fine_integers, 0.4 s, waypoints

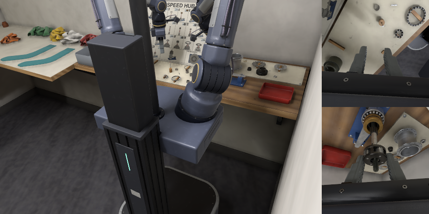R 424 -125 994, 29 -41 -86, 82 58 0, 40. L 385 197 977, 0 0 -100, -84 -54 0, 31. Base. Camera -661 -476 1501, 67 46 -58, 51 -86 -9
42388,-12462,99410,12231,23541,-3268,3971,38473,19693,97690,-27567,15058,-43,3113,0,0,0

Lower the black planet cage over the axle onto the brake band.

42300,-12430,94628,12227,23542,-3245,40,38443,19674,97702,-27563,15055,-41,3113,6,2,0
